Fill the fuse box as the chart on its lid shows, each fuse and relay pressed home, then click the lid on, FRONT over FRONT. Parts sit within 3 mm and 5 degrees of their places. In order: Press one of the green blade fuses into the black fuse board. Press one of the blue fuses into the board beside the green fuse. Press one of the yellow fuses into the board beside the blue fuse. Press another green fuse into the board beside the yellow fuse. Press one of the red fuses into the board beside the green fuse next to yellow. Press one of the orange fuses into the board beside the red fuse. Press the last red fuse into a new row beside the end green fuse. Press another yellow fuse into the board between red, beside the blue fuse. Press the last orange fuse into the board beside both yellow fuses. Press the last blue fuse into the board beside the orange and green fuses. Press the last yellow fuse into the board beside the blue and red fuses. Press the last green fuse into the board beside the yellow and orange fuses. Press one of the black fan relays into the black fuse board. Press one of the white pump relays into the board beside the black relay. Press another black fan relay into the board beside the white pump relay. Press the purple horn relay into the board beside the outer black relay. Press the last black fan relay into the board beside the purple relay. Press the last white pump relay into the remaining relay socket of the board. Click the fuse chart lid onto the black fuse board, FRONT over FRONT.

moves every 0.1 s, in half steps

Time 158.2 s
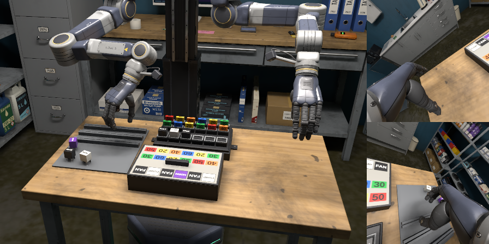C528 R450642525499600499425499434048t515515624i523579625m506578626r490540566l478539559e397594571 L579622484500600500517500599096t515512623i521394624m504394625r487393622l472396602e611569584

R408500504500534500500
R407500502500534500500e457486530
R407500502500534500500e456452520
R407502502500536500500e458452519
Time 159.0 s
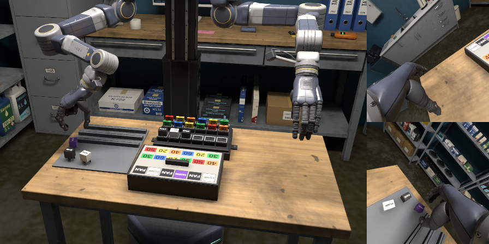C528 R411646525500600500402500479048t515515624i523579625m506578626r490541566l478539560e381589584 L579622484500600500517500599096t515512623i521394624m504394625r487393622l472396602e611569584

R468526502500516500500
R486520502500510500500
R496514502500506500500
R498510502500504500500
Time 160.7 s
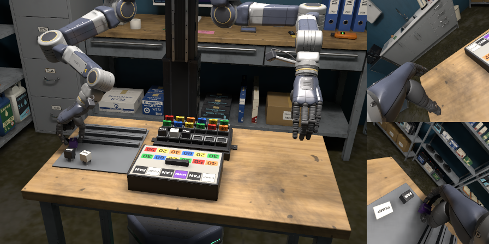C528 R407660525500600500401500488025t515525624i523566626m506563626r490541566l478539560e382596586 L579622484500600500517500599096t515512623i521394624m504394625r487393622l472396602e611569584

Rt500504500i500495500m500494500
Rt500499500i500495500m500499499
Ri500494500
Rt500506499i500498499m500496498
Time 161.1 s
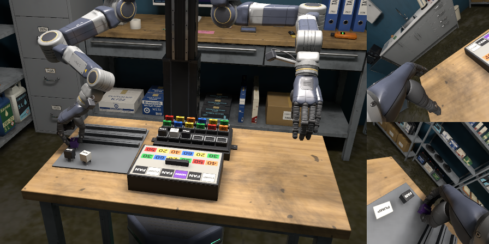C528 R407660525500600500401500488022t515524625i524561626m506561626r490541566l478539560e382596586 L579622484500600500517500599096t515512623i521394624m504394625r487393622l472396602e611569584

Rt501517496i499495498m500491497r500500498l501500498
Rt503525493i499493497m500489496r500500497
R498496502t503525492i498490496m499488495l501500497
R498480502r500500497
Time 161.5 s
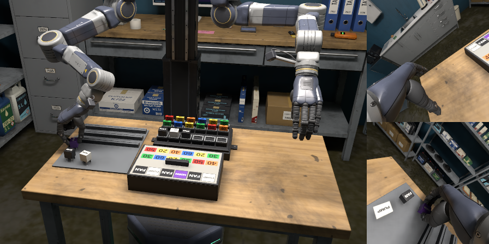C528 R407660525500600500401500488019t515527624i524561625m507560625r490540563l479539557e382596586 L579622484500600500517500599096t515512623i521394624m504394625r487393622l472396602e611569584

R500456502498498502500m499487494r500500497l501500498
R506430501498490502500t502523493i499489496l501501498e489466495
R516414502500480500500r500500497l500500498e487452494
R545422502500472500500e502462482
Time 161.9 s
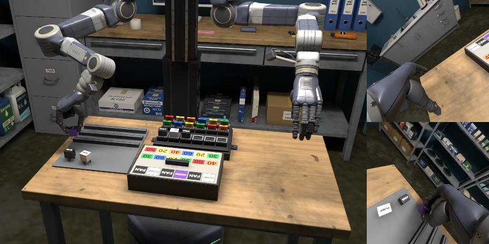C528 R408646525499600499402499480018t516527624i524561625m507560625r490540560l479540555e380589585 L579622484500600500517500599096t515512623i521394624m504394625r487393622l472396602e611569584

R575444502500468500500r500501497l500500498e516460466
R595470500500466500500e530458452
R603490499500466500500e540476450
R603498501500466500500i498490497r500501498l500501498e550492451
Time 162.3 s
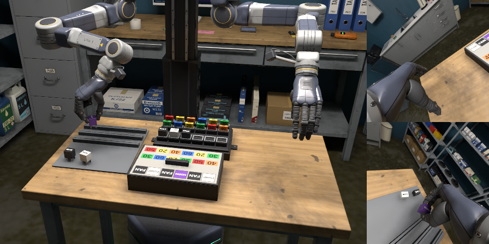C528 R428638524499600499410499456018t516527624i524561625m507560625r490541558l479540553e386582576 L579622484500600500517500599096t515512623i521394624m504394625r487393622l472396602e611569584

R603500501500466500500e551500455
R601500501500466500500e557502456
R603500501500468500500r499501499l500501499e559500458
R603500499500468498500e560500462
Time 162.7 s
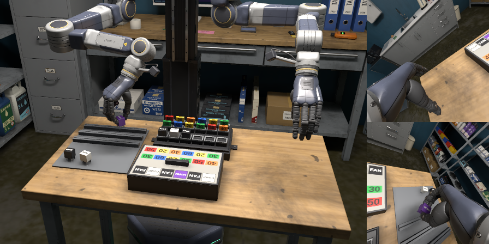C528 R451638524499600499424498435018t516527624i524561625m507560625r490542556l478541551e398582566 L579622484500600500517500599096t515512623i521394624m504394625r487393622l472396602e611569584

R601500499500466498500e562498466
R601498501498466500500e566494467
R601498501498466500500e567494471
R601498501500466500500e568500477
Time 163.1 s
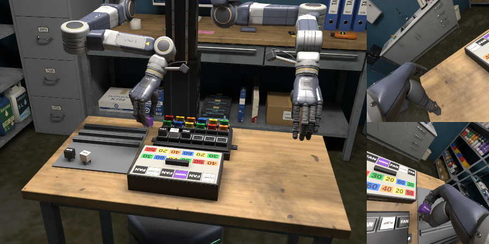C528 R471639523499600498440498420018t516527624i524561625m507560625r490543556l478542551e413581559 L580622484500600500517500599096t515512623i521394624m504394625r487393622l472396602e611569584

R601498501500466500500e568496479
R601500501500466498500e568496483
R601500501500468498500e567496487
R599502499498468498500e568508493
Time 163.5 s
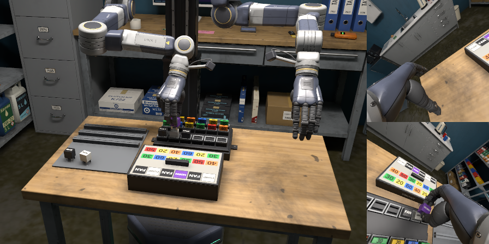C528 R496639523499600499466498406018t516527624i524561625m507560625r490543556l478542551e428580555 L580622484500600500517500599096t515512623i521394624m504394625r487393622l472396602e611569584

R593508500498468500500e562516498
R569520501500478500500
R543530503500488498500
R518526502
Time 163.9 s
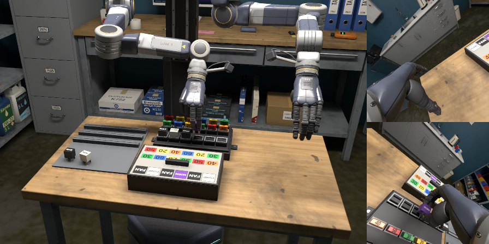C528 R513643523499600498482498402018t516527624i524561625m507560625r490543556l478542551e439583555 L580622484500600500517500599096t515512623i521394624m504394625r487393622l472396602e611569584

R504518501
R498512502
R499510504
R498506502
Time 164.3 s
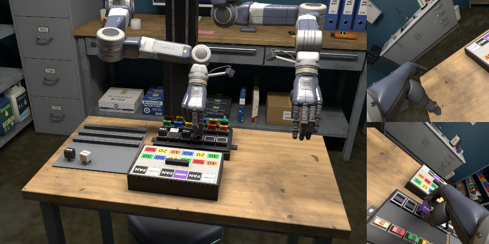C528 R513646523499600498483498402018t516527624i524561625m507560625r490543556l478542551e440586556 L579622484500600500517500599096t515512623i521394624m504394625r487393622l472396602e611568584

Rm498486494
hold
hold
hold
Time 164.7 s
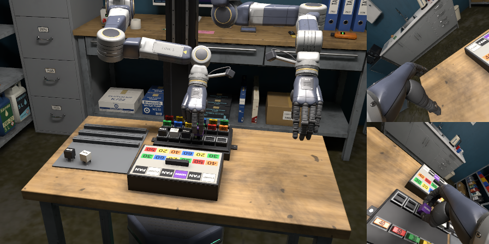C528 R513647523500600498483498402018t516527624i524561625m505559626r490543556l478542551e440586556 L580622484500600500517500599096t515512623i521394624m504394625r487393622l472396602e611569584

hold
R496498502
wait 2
R499498504
hold
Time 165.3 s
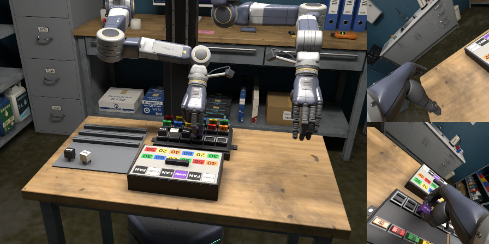C528 R513647523500600498483498402018t516527624i524561625m505559626r490543556l478542551e440586556 L580622484500600500517500599096t515512623i521394624m504394625r487393622l472396602e611569584

R498498502500498500500
R498500500498490502500
R496504501498484502500
R496506502500488502500t500523493m500487493
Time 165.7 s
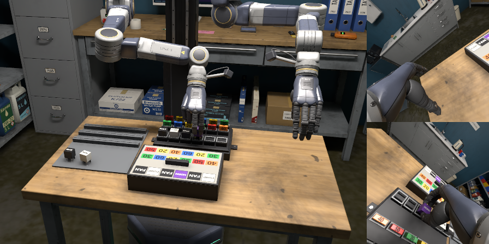C528 R513647522499600497489497401018t516527624i524561625m505559626r490543556l478542551e438586556 L580622484500600500517500599096t515512623i521394624m504394625r487393622l472396602e611569584

R498510502
R500508502e504498499
R498506502
hold
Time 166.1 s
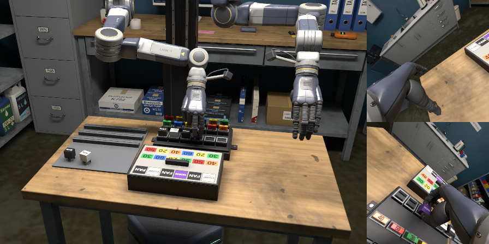C528 R513649522498600498491497400018t515526624i524560625m505559625r490543556l478542551e438586556 L580622484500600500517500599096t515512623i521394624m504394625r487393622l472396602e611569584

hold
R498504502t502530489i498488495m500484492r500500501l500500501
R498506502t505547476i496478490m499476485
R497510504t508557463i495471485m498470480
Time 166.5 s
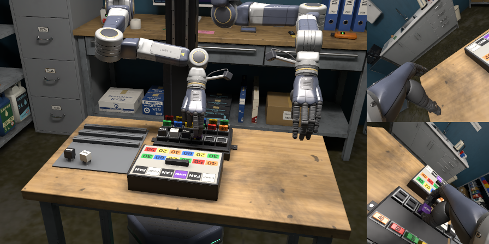C528 R513649522498600498491497400017t515527624i519560625m506558625r490542556l478542551e438586556 L579622484500600500517500599096t515512623i521394624m504394625r487393622l472396602e611569584

R497514504t509557462m497470479
R495522505i500470485m498469479r500501499
R493528507i496471485
R493534509l501500499
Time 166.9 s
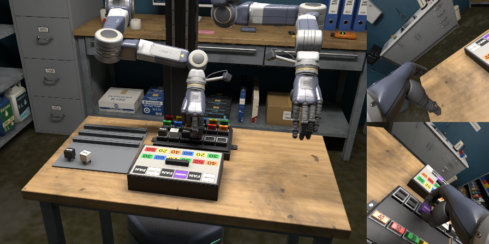C528 R513650522499600497491496400016t516528624i523560625m506559625r490543556l478542551e438587556 L579622484500600500517500599096t515512623i521394624m504394625r487393622l472396602e611569584

R493540509t508557461i495470484m498470481
R495536509
hold
hold
R495520507t503534486i497484493m499483492
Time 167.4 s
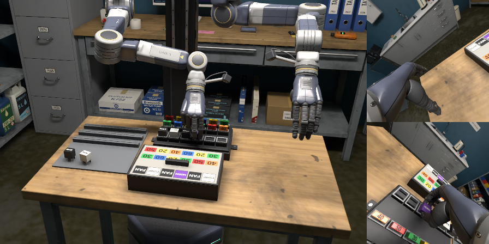C528 R513652522499600496491496400016t517528623i524560625m506559625r490543556l478542551e438588556 L579622484500600500517500599096t515512623i521394624m504394625r487393622l472396602e611569583

R497510506t500501500i500499500m500499500
R499504504t500499500i500501500m499501500e502496500
R499496504t500498500i500503500m499502500e502490498
R497476504t500498500i500503500m499503500
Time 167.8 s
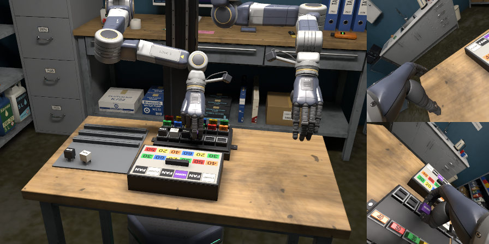C528 R512651522498600498491498400023t517524624i524563625m507562625r490543556l478542551e438587556 L580623483500600500517500599096t515512623i521394624m504394625r487393622l472396602e611569583

R488458504t499495500i500508500m500509500r500499502l500499501
R457456497500502498500t499487500i500515500m500517500r500496504l501498505
R424464492t499491500r500499505l500499504e430478501
R403478486500504500500t499495500r500499503l501498504e412484509
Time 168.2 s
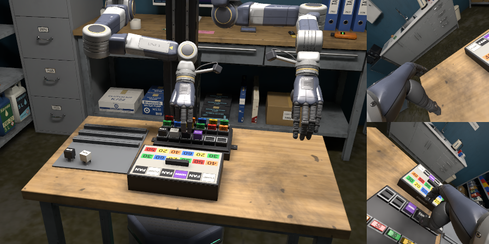C528 R501642521499600498490497401048t516514624i524577625m507577625r490541560l478540555e429583556 L580622484499600500517500599096t515512623i521394624m504394625r487393622l472396602e611569584

R398492487m500502500r500501504l500499504e410494518
R398498489502504500500t499501501l501499504e410494524
R398498489r500501503e413492529
R399498487500504500500t500501500r500500502e416492535
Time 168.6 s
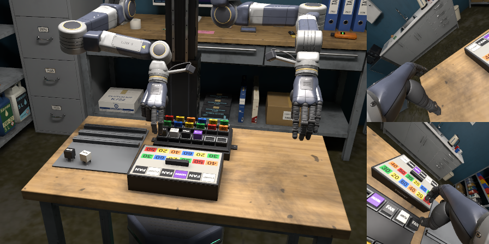C528 R482642518499600498487498401048t515515625i524578625m507578625r490541564l479539559e408581561 L579622484500600500517500599096t515512623i521394624m504394625r487393622l472396602e611569584

R397500487l500500501e421492540
R398500489500502500500r500499501e423492546
R398498489500504500500r500499501e424494552
R398498487500504500500e434494553
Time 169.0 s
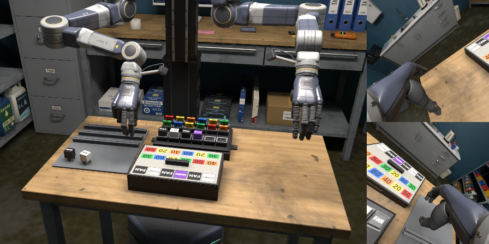C528 R457642515499600498485498401048t515515624i524578625m507578625r490540565l479539560e391579571 L579622484500600500517500599096t515512623i521394624m504394625r487393622l472396602e611569584

R398500487502504500500e437492557
R398498487e445486556
R398498487500504500500e449486557
R398500487e457494556
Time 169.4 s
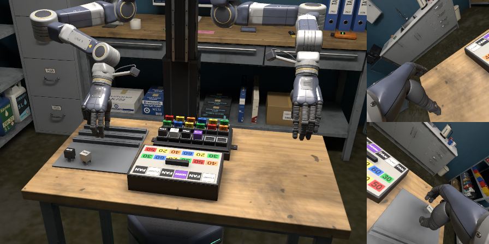C528 R437642512499600499483499402048t515515624i524578625m507578625r490540566l479539560e378577584 L579622484500600500517500599096t515512623i521394624m504394625r487393622l472396602e611569584

R398502487500504500500e462494553
R402506488e472498546
R408514490500504500500e477502541
R426524491e485506528
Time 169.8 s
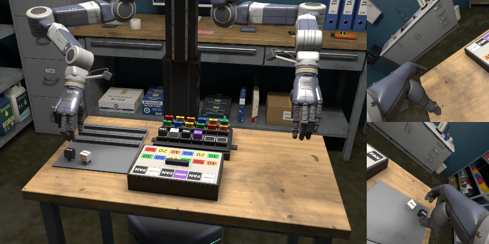C528 R414644508499600500480499402048t515515624i524578625m507578625r490540566l479539560e371576595 L579622484500600500517500599096t515512623i521394624m504394625r487393622l472396602e611568584

R449530494500502500500
R471524498
R488516500
R496514502
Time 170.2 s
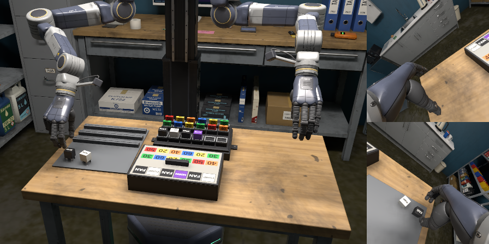C528 R408649507499600500479500402048t515515624i524578625m507578625r490540566l479539560e370579597 L579622484500600500517500599096t515512623i521394624m504394625r487393622l472396602e611569584

R501512504
hold
hold
hold
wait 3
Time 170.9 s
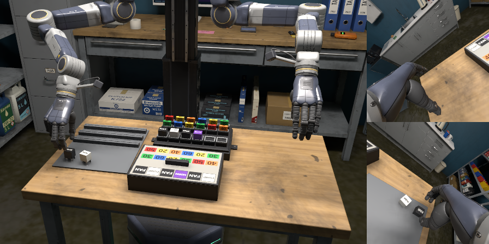C528 R408651507499600500479500402048t515515624i524578625m507578625r490540566l479539560e370580597 L579622484500600500517500599096t515512623i521394624m504394625r487393622l472396602e611569584

R502500502
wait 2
R498498502
R498500502t500504500i500496500m500496500
R498508502t500505500i500495500m500495500
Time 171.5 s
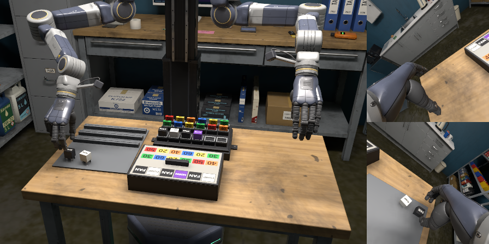C528 R409651507499600500479500402048t515515624i524578625m507578625r490540566l479539560e370580597 L579622484500600500517500599096t515512623i521394624m504394625r487393622l472396602e611569584

R501518504500502498500i500495500m500495500
R501524504t500504500i500495500m500495500
R498528502t500503500i500495500m500495500e505514495
R498528502t500503500i500495500m500495500e505508493
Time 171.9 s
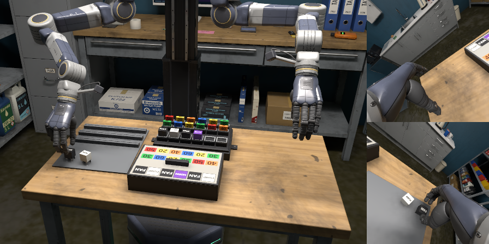C528 R409655508500600500478500402035t515521624i524572625m507571625r490540566l479539560e371583597 L579622484500600500517500599096t515512623i521394624m504394625r487393622l472396602e611569584

R501522504t500503500i500495500m500495500e505512495
R501514504t500504500i500495500m500495500
R498508502t500504500i500495500m500495500
R498504502t500504500i500495500m500495500
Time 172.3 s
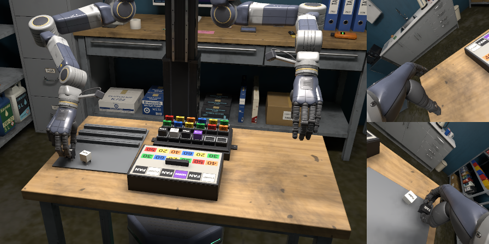C528 R409660508500600500478500402024t515525624i524565625m507564625r490540566l479539560e372585597 L579622484500600500517500599096t515512623i521394624m504394625r487393622l472396602e611569584

Rt500504500i500495500m500495500
Rt500501500i500499500m500499500
Rt500510498i499497499m499496498r500500499l500500499
Rt501519494i499493497m499493496r500500497l501500497
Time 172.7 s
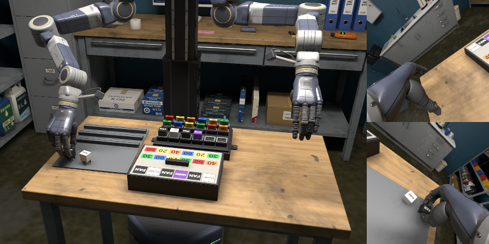C528 R409660508500600500478500402021t515526625i524562626m506562626r490540565l479539559e372585597 L579622484500600500517500599096t515512623i521394624m504394625r487393622l472396602e611569584

Rt502523492i498490496m499490495
Rr500500497l501501497
R498496502t502522493i498488496m500488495r500500497l501501497
R500478502
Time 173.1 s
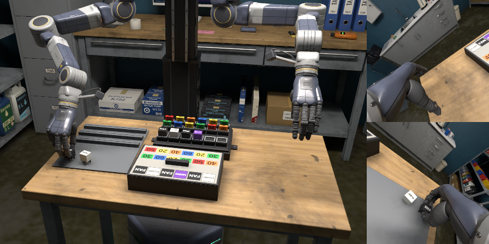C528 R409660508500600500478500402018t515529624i523562625m506562625r490540562l479539556e372585597 L579622484500600500517500599096t515512623i521394624m504394625r487393622l472396602e611569584

R500456502r500500497l500500498
R504430503e494458497
R515414504r500501497l500500498e495446493
R543422507e504456481
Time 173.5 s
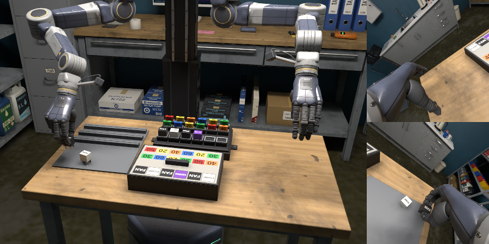C528 R410646508500600499478499402018t515528624i523562625m507562625r490540559l479540553e370577597 L579622484500600500517500599096t515512623i521394624m504394625r487393622l472396602e611569584

R574442511500498500500e514472468
R592468512r499501499l500501499e524490455
R599488514e533502445
R601498513500498500500e541508440
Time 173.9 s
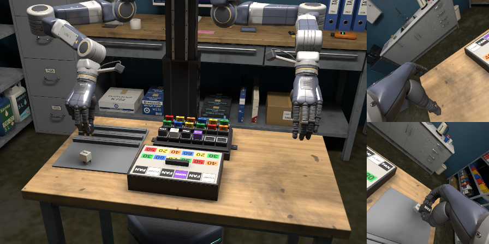C528 R426638510500600499479499402018t515528624i523562625m507562625r490541557l479540552e375574588 L579622484500600500517500599096t515512623i521394624m504394625r487393622l472396602e611569584

R601498513r500501499l500501499e547512440
R601500515e553512439
R601498515e561510438
R601498513500498500500e563510441
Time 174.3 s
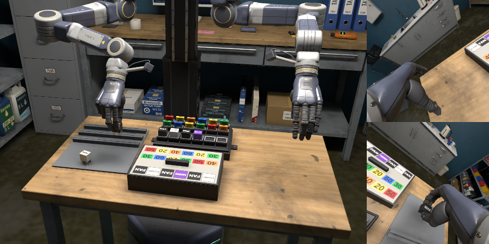C528 R451638513500600499480499402018t515528624i523562625m507562625r490542556l478542551e386576575 L579622484500600500517500599096t515512623i521394624m504394625r487393622l472396602e611569584

R601498513e571504442
R601500513500498498500e578502446
R599500514
R599498514
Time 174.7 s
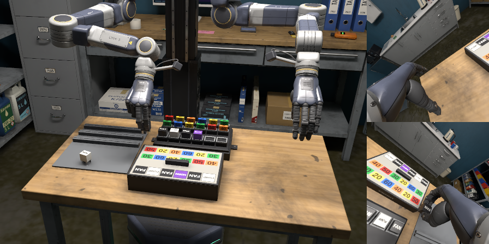C528 R473638515500600499481499402018t515528624i523562625m507562625r490542556l478542551e402577563 L580623484500600500517500599096t515512623i521394624m504394625r487393622l472396602e611569584

R599498516498498500500e590504462
R599498516
R599498514
R601498513e596504482
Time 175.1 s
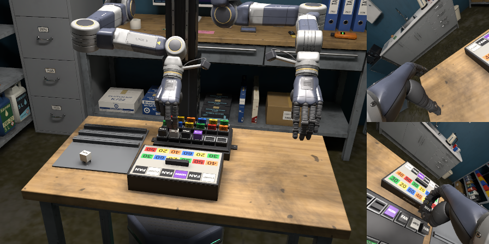C528 R496638518500600499482499402018t515528624i523562625m507562625r490542556l478542551e423579556 L580622484500600500517500599096t515512623i521394624m504394625r487393622l472396602e611569584

R599498514e595498488
R595502514498498500500e594502496
R588508513e587506503
R566520512
